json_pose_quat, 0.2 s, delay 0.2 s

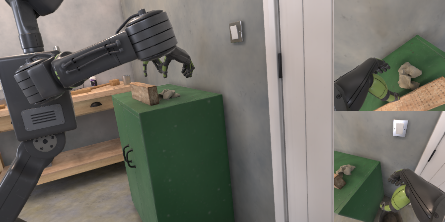R 488 -6 1073, -4 57 -82, 100 6 0, 65, tips 15 7 124, 21 87 126, 4 87 126, -13 86 121, -27 88 109. L 542 443 1050, 2 0 -100, -100 -7 -2, 78, tips 15 0 125, 21 -93 126, 4 -93 125, -13 -94 121, -27 -94 107. Camera 111 -957 1172, 31 92 -23, 93 -35 -14
{"right": {"position": [0.488, -0.006, 1.073], "rotation": [0.219, -0.655, -0.693, -0.205], "gripper": 0.065, "thumb": [0.015, 0.007, 0.124], "index": [0.021, 0.087, 0.126], "middle": [0.004, 0.087, 0.126], "ring": [-0.013, 0.086, 0.121], "little": [-0.027, 0.088, 0.109]}, "left": {"position": [0.542, 0.443, 1.050], "rotation": [0.006, -0.732, 0.681, -0.009], "gripper": 0.078, "thumb": [0.015, 0.000, 0.125], "index": [0.021, -0.093, 0.126], "middle": [0.004, -0.093, 0.125], "ring": [-0.013, -0.094, 0.121], "little": [-0.027, -0.094, 0.107]}}

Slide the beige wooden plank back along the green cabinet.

{"right": {"position": [0.488, -0.007, 1.073], "ring": [-0.013, 0.087, 0.121], "little": [-0.027, 0.089, 0.109]}, "left": {"position": [0.482, 0.463, 1.044], "rotation": [0.002, -0.727, 0.687, -0.003], "thumb": [0.015, 0.001, 0.124], "middle": [0.004, -0.094, 0.126]}}
